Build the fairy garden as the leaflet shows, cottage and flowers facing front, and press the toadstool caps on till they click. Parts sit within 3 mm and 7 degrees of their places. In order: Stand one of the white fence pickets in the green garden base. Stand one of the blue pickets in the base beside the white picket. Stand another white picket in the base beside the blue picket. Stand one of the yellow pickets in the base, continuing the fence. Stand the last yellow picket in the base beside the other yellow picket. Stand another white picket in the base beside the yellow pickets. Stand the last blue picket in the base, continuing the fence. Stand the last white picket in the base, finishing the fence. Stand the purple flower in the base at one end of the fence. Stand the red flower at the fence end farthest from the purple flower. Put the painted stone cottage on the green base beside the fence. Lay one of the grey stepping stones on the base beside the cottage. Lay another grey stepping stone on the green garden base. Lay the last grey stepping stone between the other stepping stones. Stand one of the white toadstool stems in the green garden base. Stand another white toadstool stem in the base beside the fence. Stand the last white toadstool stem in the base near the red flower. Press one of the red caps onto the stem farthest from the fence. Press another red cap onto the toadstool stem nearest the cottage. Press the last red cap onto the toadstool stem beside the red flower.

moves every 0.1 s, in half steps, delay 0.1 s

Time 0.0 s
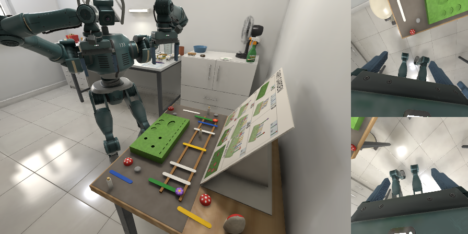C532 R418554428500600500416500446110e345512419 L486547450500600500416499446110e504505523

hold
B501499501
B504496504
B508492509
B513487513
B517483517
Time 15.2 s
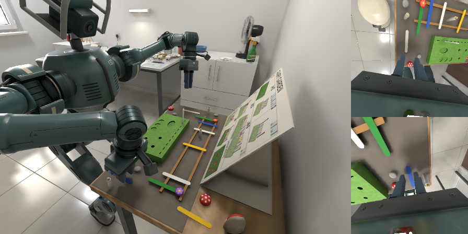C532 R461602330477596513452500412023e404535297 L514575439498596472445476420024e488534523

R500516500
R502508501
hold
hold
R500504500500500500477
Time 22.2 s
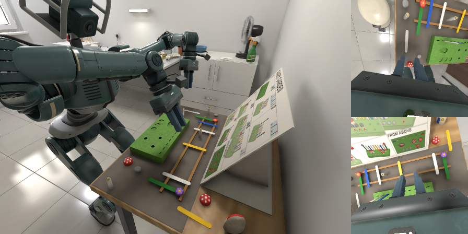C532 R503577354537591482456500410023e427516317 L514575439498596472445476420024e488534523

R499554408528498561500
R499552416527500556500
R499550426524500549500
R499546436520500541500
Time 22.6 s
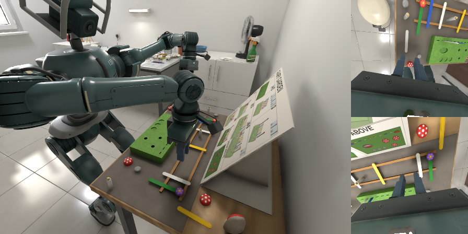C532 R503589335494600503456500410023e433530315 L514575439498596472445476420024e488534523

R499534457512500528500
R501520478505500513500
R500508493
R500504497500500500500
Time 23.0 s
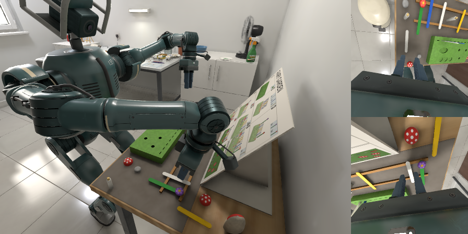C532 R503595328476596511456500410023e441539321 L514575439498596472445476420024e488534523

R501500498
hold
hold
R500510500
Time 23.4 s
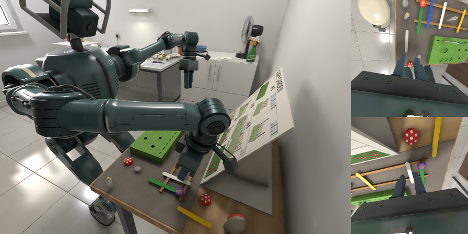C532 R503595327476596511457500410023e441539321 L514575439498596472445476420024e488534523

R499522502
R499534502
R500538500
R498530499
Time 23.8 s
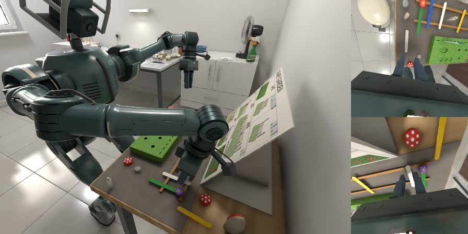C532 R503601328476596511457500410023e441541320 L514575439498596472445476420024e488534523

R498518499
R500508500
hold
hold
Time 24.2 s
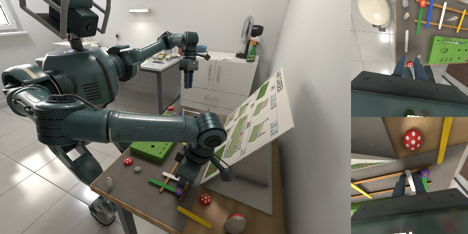C532 R503604328476596511457500410023e442543320 L514575439498596472445476420024e488534523

R500500500500500500477
hold
hold
hold
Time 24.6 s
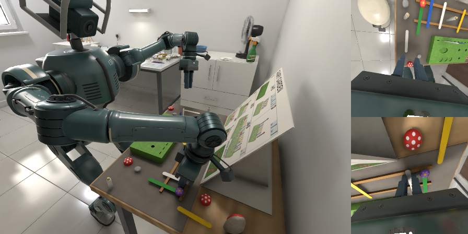C532 R503604328476596511456500410012e442543320 L514575439498596472445476420024e488534523

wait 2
R500490500
R500476500500500497500
R501456508497502493500
R502442518493502485500
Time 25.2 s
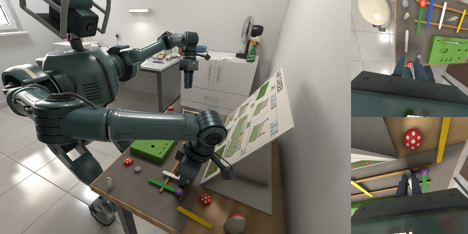C532 R503602328476597511457500410011e441542320 L514575439498596472445476420024e488534523

R503442537485500472500
R505450552479500458500e449438471
R506454568474500447500
R505454580470500439500
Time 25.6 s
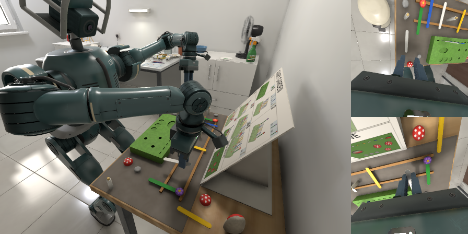C532 R504590335497600501456499410011e433531315 L514575439498596472445476420024e488534523

R505458589466500434500
R506462595465500428500
R504472598465500428500
R500484596464500430500
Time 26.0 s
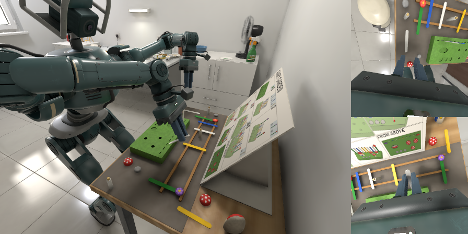C532 R505581353545586477456499410011e427518316 L514575439498596472445476420024e488534523

R501492589467500432500
R501492589469498434500
R495496580475498445500
R488504565483500461500
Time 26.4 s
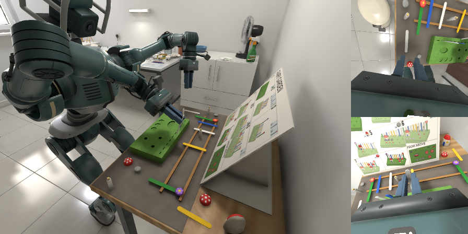C532 R505578373580546461456499410011e440513335 L514575439498596472445476420024e488534523

R487508540491500479500
R491508520496500492500
R494508508
hold
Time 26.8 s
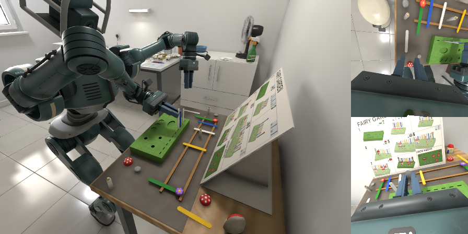C532 R502579383587526458457500410011e448516349 L514575439498596472445476420024e488534523

hold
hold
R501500498
R501502498
R501504498
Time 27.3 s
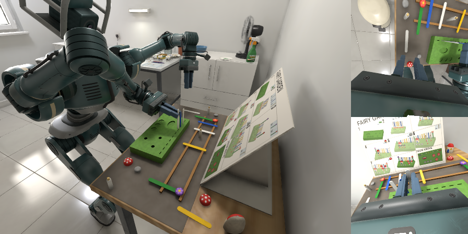C532 R502580383587526458457500410011e448517349 L514575439498596472445476420024e488534523

R500506500
R500506500
R500508500
R500510500
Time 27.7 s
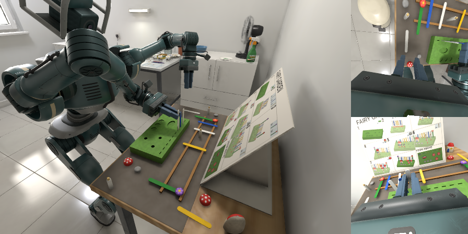C532 R502581383587526458457500410011e449517350 L514575439498596472445476420024e488534523

R500510500
R500510500
R500512500
R500512500
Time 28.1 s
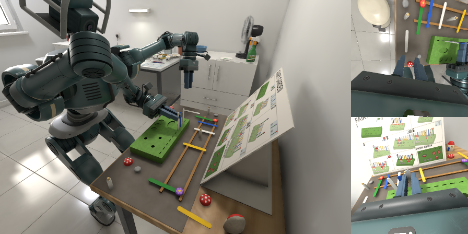C532 R502583383587526458457500410011e449519350 L514575439498596472445476420024e488534523

R500512500
R500510500
R500506500
R500502500500500500510
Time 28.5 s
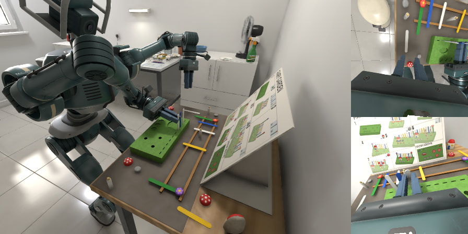C532 R502585383587526458457500410011e450520351 L514575439498596472445476420024e488534523

R500502500500500500505
hold
hold
hold
